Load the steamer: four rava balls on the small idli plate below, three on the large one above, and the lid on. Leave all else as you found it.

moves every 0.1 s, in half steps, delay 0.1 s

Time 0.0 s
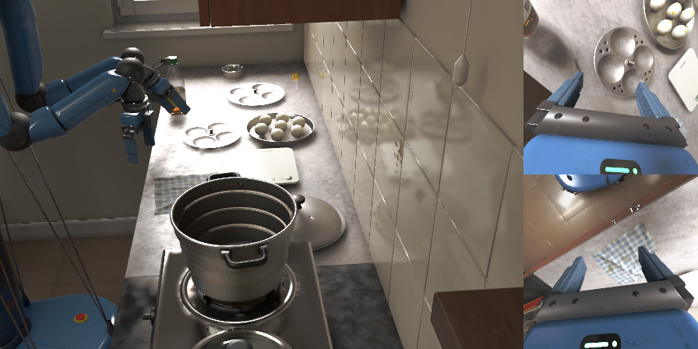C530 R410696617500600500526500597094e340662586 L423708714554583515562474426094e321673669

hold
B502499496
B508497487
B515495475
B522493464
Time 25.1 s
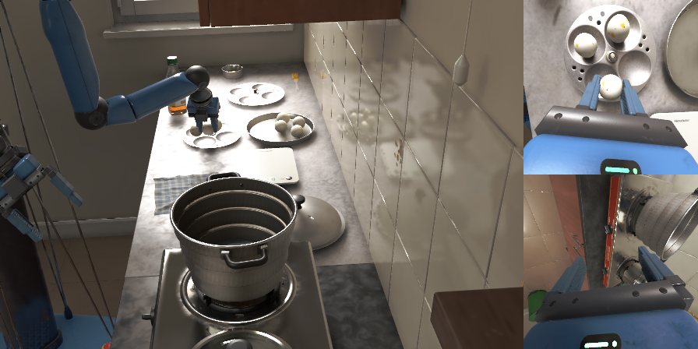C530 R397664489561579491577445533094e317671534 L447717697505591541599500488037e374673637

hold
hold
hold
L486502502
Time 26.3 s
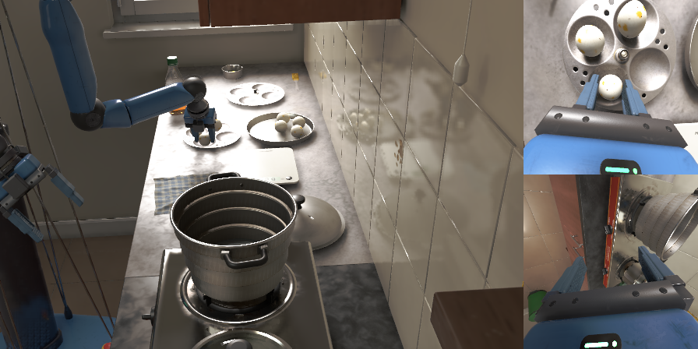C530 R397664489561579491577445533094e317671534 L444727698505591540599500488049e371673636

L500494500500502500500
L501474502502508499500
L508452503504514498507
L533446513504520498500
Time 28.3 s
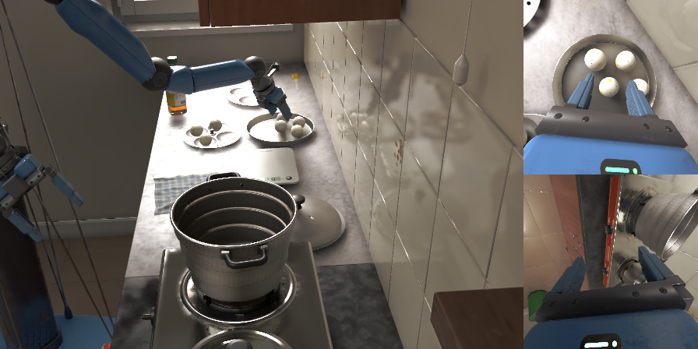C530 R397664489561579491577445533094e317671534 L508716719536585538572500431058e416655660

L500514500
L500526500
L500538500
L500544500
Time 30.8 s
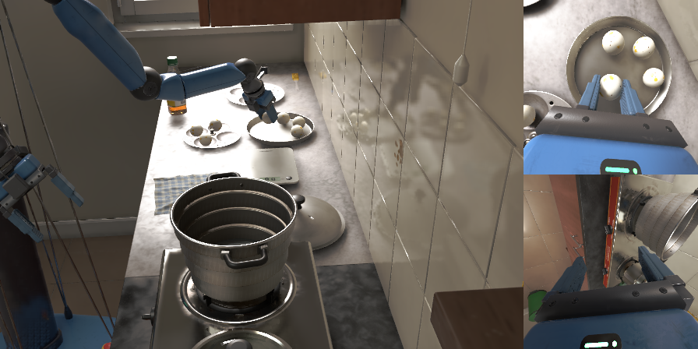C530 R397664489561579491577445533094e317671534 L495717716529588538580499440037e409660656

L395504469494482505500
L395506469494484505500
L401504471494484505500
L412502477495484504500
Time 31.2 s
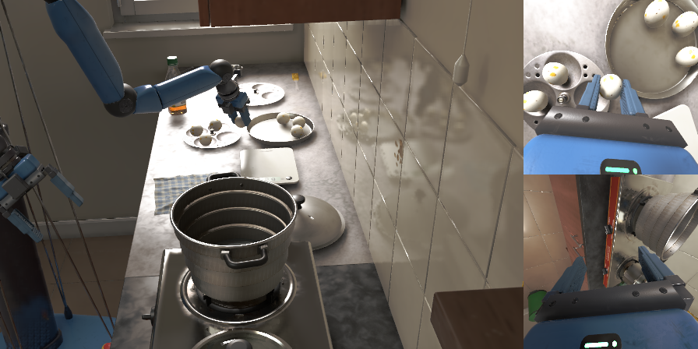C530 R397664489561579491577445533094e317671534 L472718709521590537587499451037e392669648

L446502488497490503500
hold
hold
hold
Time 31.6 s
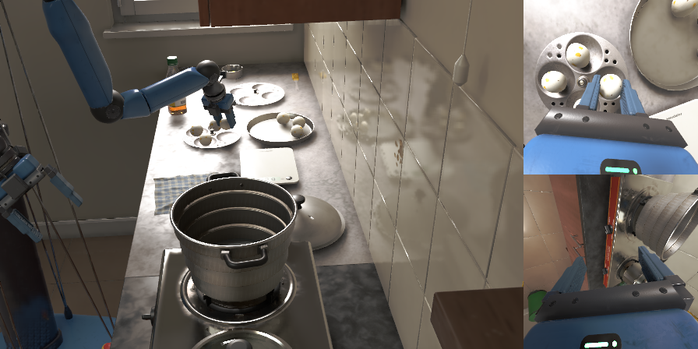C530 R397664489561579491577445533094e317671534 L462718707518591537590500456037e384672644

L500500500
hold
L499500498
L500508500
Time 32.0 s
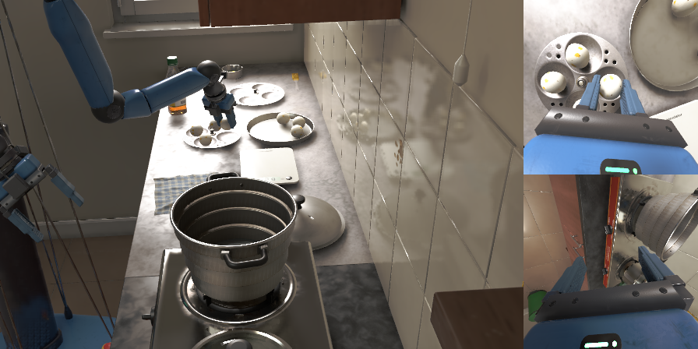C530 R397664489561579491577445533094e317671534 L462718707518591537590500456037e384671644

L500520500
L501532502
L500536500
L500528500
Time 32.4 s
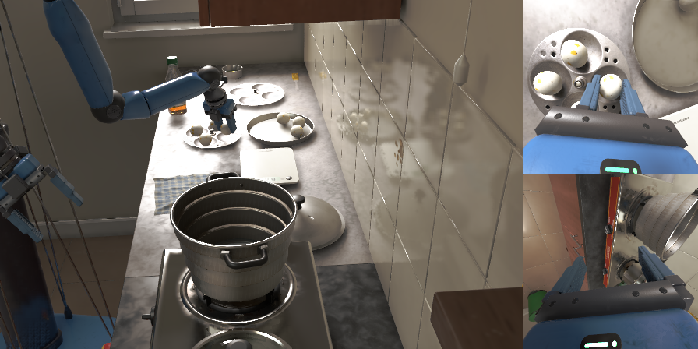C530 R397664489561579491577445533094e317671534 L463723707517591537590500456037e384672644

L500518500500500500514
L500508500
hold
hold
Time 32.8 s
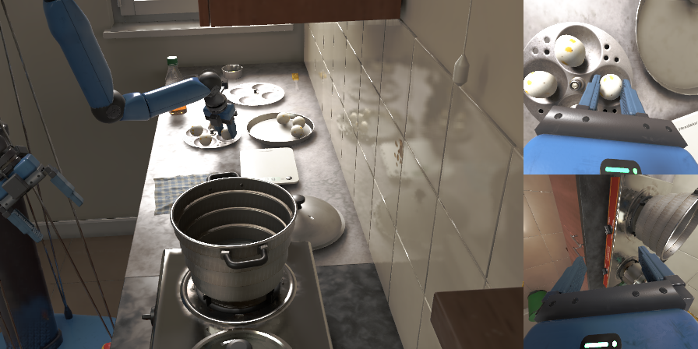C530 R397664489561579491577445533094e317671534 L463727707517591537590500456037e384671644

hold
hold
L498496501
L498474501
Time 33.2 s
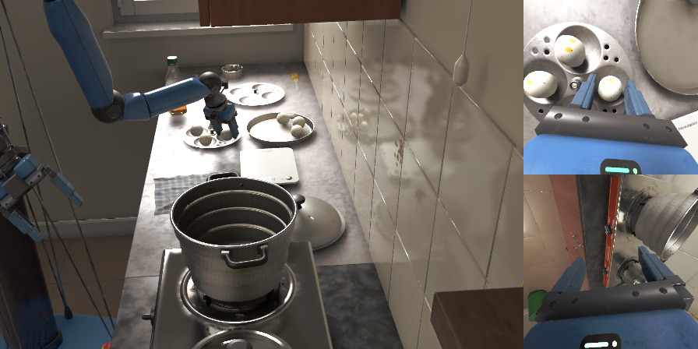C530 R397664489561579491577445533094e317671534 L463727707517591537590500456051e384671644

L492452502500498500476
L469442510502496499500
L448450517502496499500
L443486520502496499500
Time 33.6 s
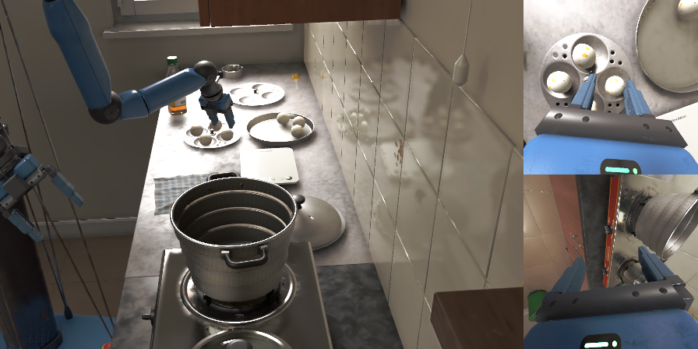C530 R397664489561579491577445533094e317671534 L458717708517591538591500458051e382672643

L449518519502496499500
L470522512
hold
L500500500
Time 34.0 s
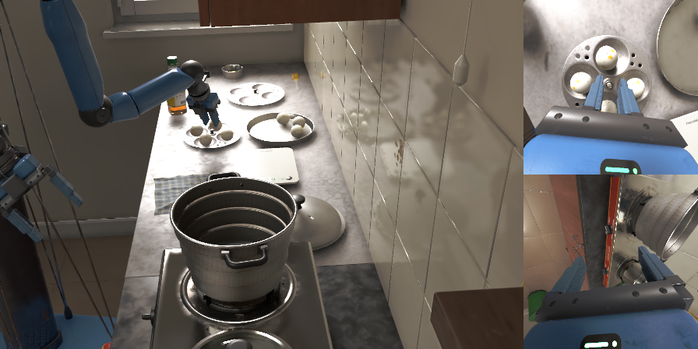C530 R397664489561579491577445533094e317671534 L449718711517591539592500460027e376673640

hold
hold
hold
L498510501
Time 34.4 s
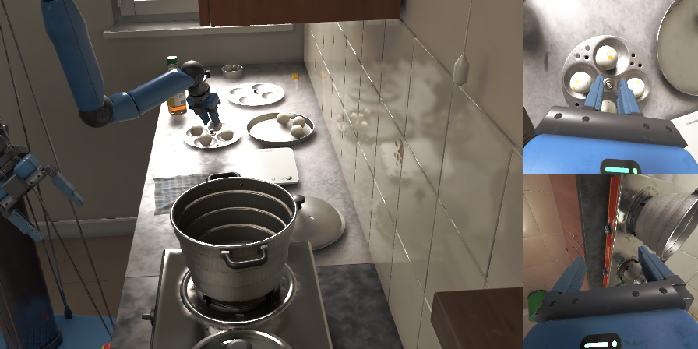C530 R397664489561579491577445533094e317671534 L449718711517591539592500460027e376673640

L498522501
L500528500
L500530500
L500524500
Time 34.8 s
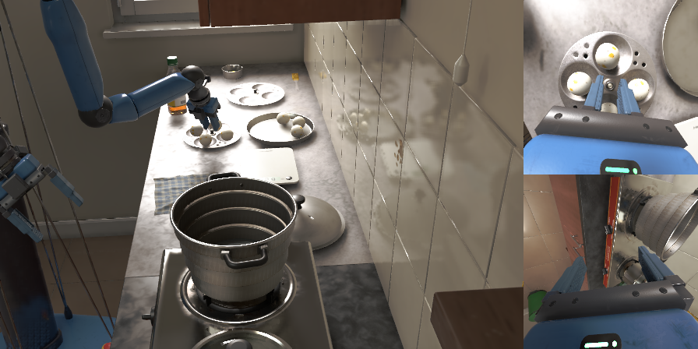C530 R397664489561579491577445533094e317671534 L449723711517591539592500460027e376673640

L500514500
hold
hold
L500498500500500500473
hold
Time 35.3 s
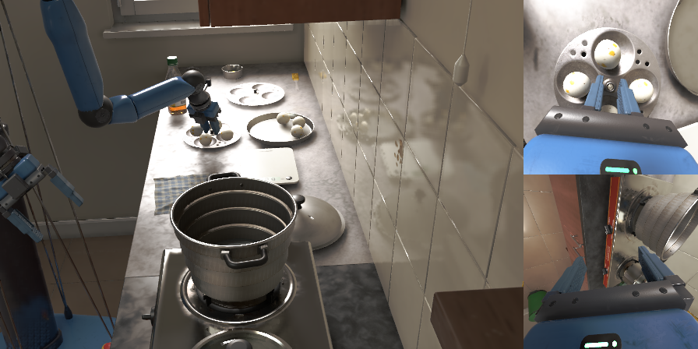C530 R397664489561579491577445533094e317671534 L449726711517591539592500460027e376673640

L500500500
hold
hold
hold
hold
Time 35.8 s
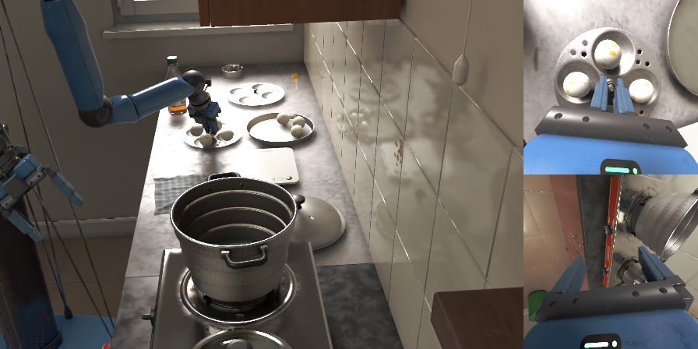C530 R397664489561579491577445533094e317671534 L449726711517591539592500460015e376673640

hold
L499482498500502500500
L499460498500506500500
L502432495500510500500
L506414484500514500500
L515422460500514500500
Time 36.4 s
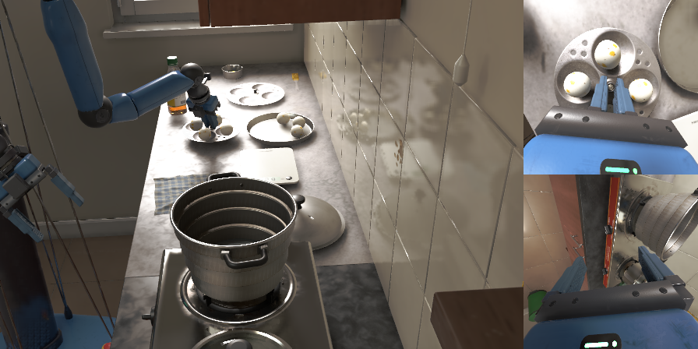C530 R397664489561579491577445533094e317671534 L450718711518591538590500456015e376673640

L523442434500512500500
L529458416500512500500
L533466405500512500500
L533470401500512500500
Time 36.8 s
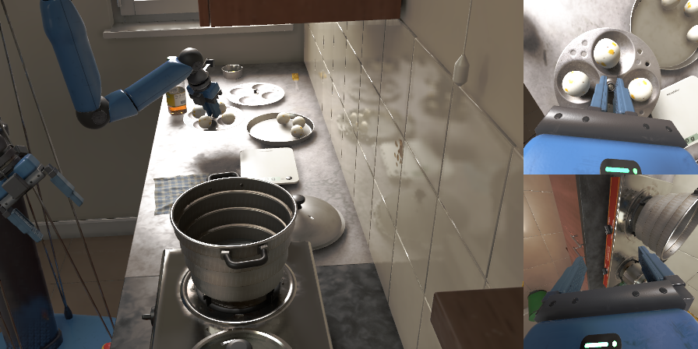C530 R397664489561579491577445533094e317671534 L454704698522591536585500447015e375673638

L533470401499512498500
L534470403499512498500
L533470401500512500500
L533470401498512501500
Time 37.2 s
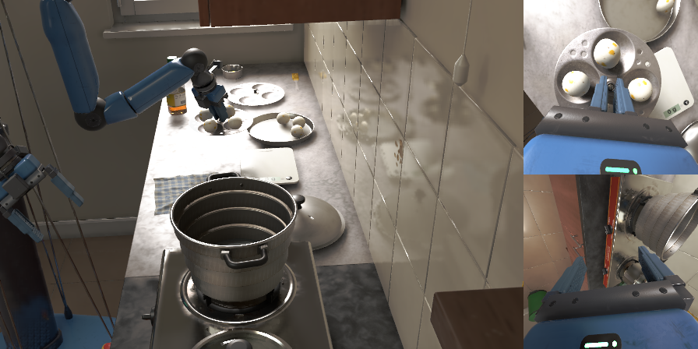C530 R397664489561579491577445533094e318671534 L462698676526590534580500440015e374673636

L536468402497512499500
L536468402500512500500
L535470400500512500500
L533470401500512500500
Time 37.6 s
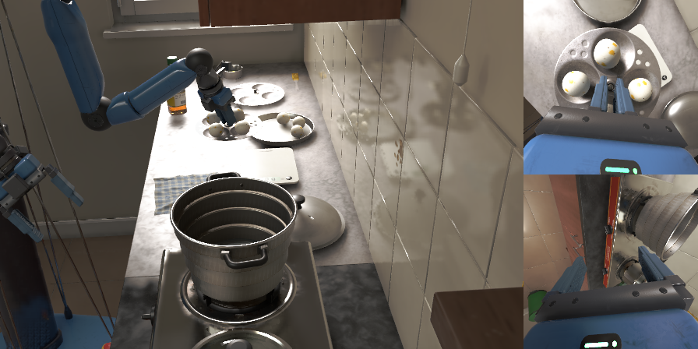C530 R397664489561579491577445533094e317671534 L469691654528590532574500433015e380673634

L533468401498512501500
L533468401497512499500
L536468402499512498500
L534468403500512500500
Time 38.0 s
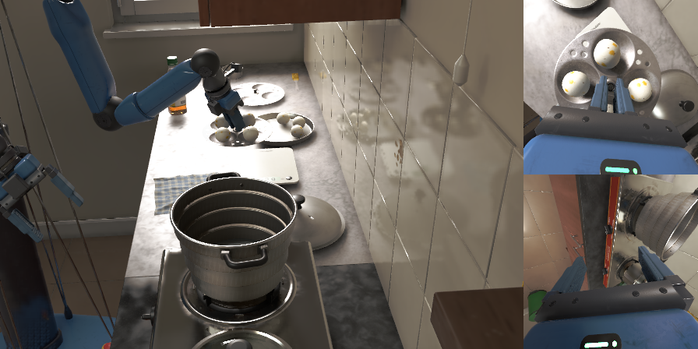C530 R397664489561579491577445533094e317671534 L477685632531591529568500426015e390671629

L533468401500512500500
L533470401500512500500
L533468401497512499500
L532468402497514499500
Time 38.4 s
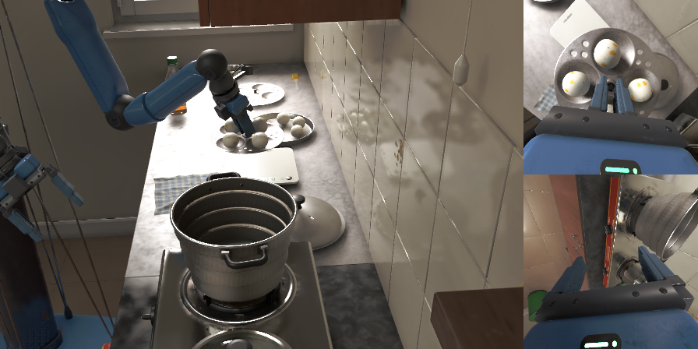C530 R397664489561579491577445533094e317671534 L484679610533591526561501420015e401666620

L532468402500514500500
L532468402500512500500
L530466402499512498500
L522462404499514498500
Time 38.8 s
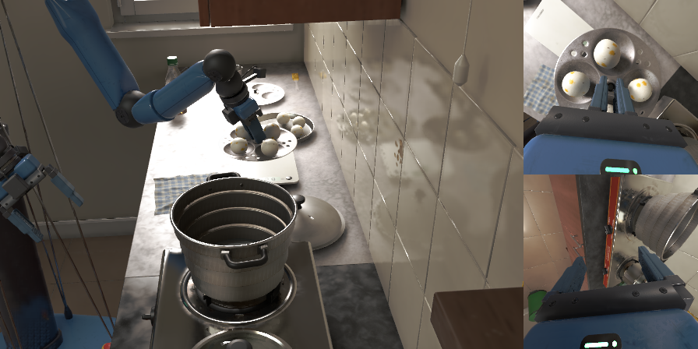C530 R397664489561579491577445533094e317671534 L492672588535591523553501415015e411659609

L511456405500516500500
L500450405500520500500
L492448407497522499500
L485450406497522499500
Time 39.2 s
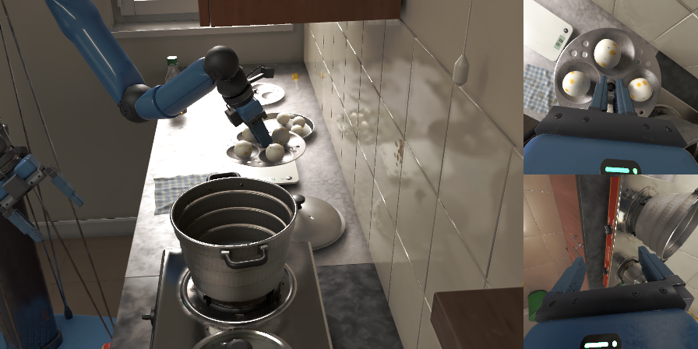C530 R397664489561579491577445533094e317671534 L495663566538591518542501409015e417650597

L480454404500522500500
L479464402500522500500
L480470399500522500500
L478476396500520500500
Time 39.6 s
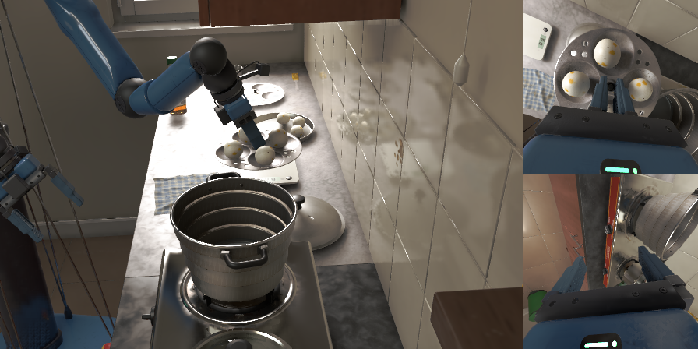C530 R397664489561579491577445533094e317671534 L491654544541591511526500403015e418641586

L478478396499520498500
L476478396497520499500
L476478396498520501500
L476478396500522500500
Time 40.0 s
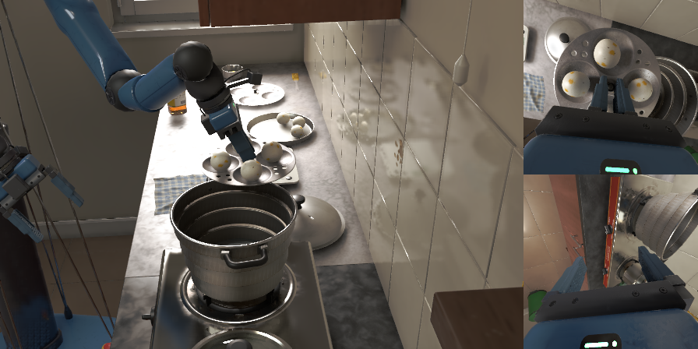C530 R397664489561579491577445533094e317671534 L487649521542591505511500401015e416631574

L477482398499522498500
L480498410497520499500
L485516430498518501500
L491536462500514500500
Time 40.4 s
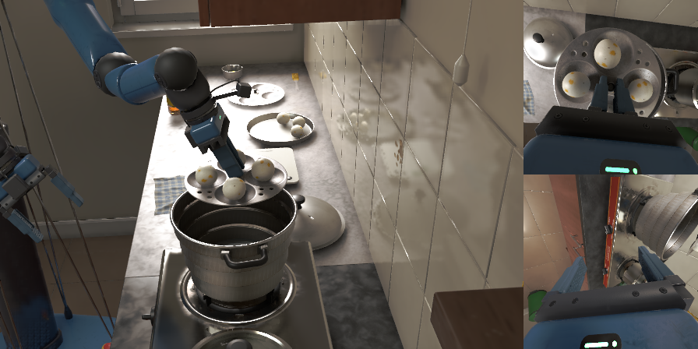C530 R397664488561579491577445533094e317671534 L482647499542591498495501400015e414617564

L498546490499510498500
L501532502
L502508504
hold
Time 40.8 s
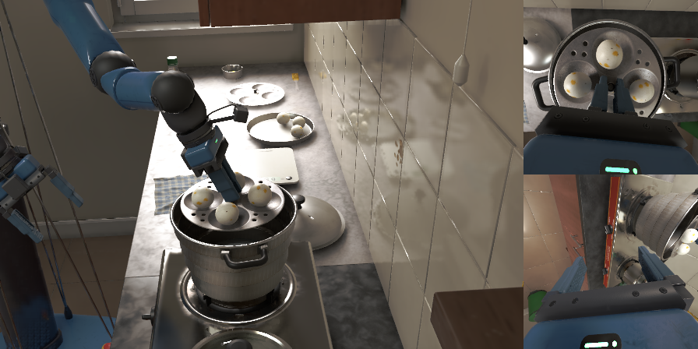C530 R397664489561579491577445533094e317671534 L481655494542591495487501401015e413617563

L499498503500500500500
L498500501
L499514498
L500532496
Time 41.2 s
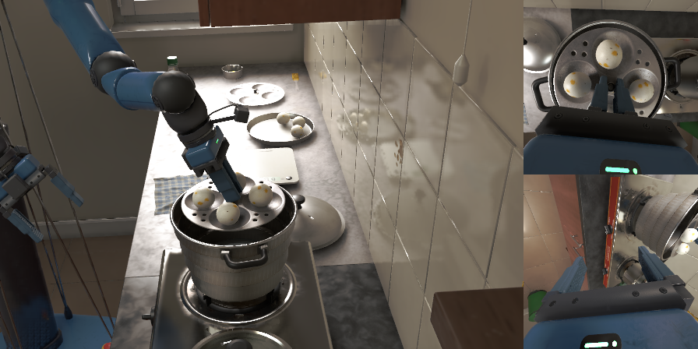C530 R397664489561579491577445533094e317671534 L481656494542591495487500401015e413617563

L501544497
L500550500
L498554501
L498554501
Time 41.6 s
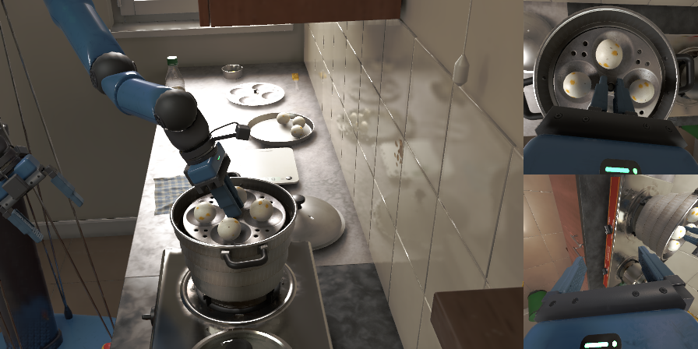C530 R397664489561579491577445533094e317671534 L481665493542591495487500401015e413618563

L498552501
L498550501
L498544501
L498536501
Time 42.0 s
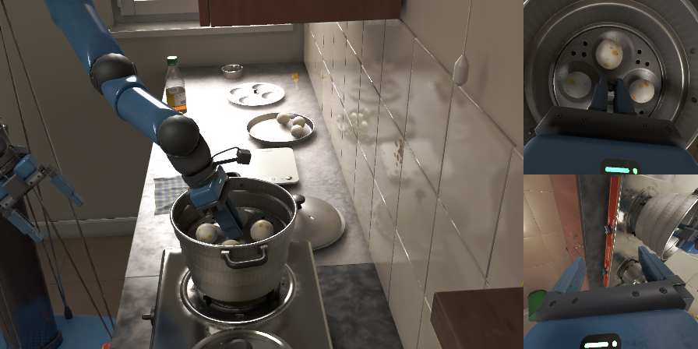C530 R397664489561579491577445533094e317671534 L481678493542591495487501401015e413619563

L500526500
L500518500
L498510501
L498506501
